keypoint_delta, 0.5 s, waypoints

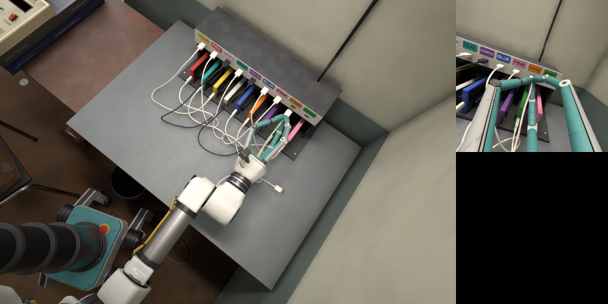R 210 692 323, 57 -1 82, 81 19 -56, 0, tips 0 -6 199, 5 2 200, -7 4 200. Base. Camera 841, 8 95 31, 100 -8 0

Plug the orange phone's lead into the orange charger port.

R503501504496500502503501497t500510496i486493494m514492494 B500500500
